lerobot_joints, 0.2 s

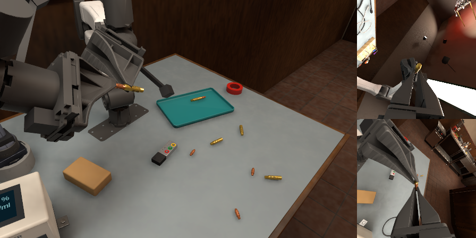R joints 49 1 90 36 71 111, 287 107 312, 25 80 -55, 67 26 69, 5. L joints 24 -64 155 -10 62 -54, 288 146 292, 61 -78 14, 34 42 84, 9. Camera 584 -111 527, -46 64 -62, 79 62 5
{"right_j1.pos": 49.1, "right_j2.pos": 0.6, "right_j3.pos": 89.5, "right_j4.pos": 35.5, "right_j5.pos": 70.7, "right_j6.pos": 110.7, "right_grip.pos": 6, "left_j1.pos": 24.0, "left_j2.pos": -64.0, "left_j3.pos": 154.5, "left_j4.pos": -9.8, "left_j5.pos": 62.3, "left_j6.pos": -53.9, "left_grip.pos": 12}

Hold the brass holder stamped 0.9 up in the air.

{"right_j1.pos": 49.1, "right_j2.pos": 0.6, "right_j3.pos": 89.5, "right_j4.pos": 35.5, "right_j5.pos": 70.7, "right_j6.pos": 110.7, "right_grip.pos": 0, "left_j1.pos": 24.0, "left_j2.pos": -64.0, "left_j3.pos": 154.5, "left_j4.pos": -9.8, "left_j5.pos": 62.3, "left_j6.pos": -53.9, "left_grip.pos": 5}
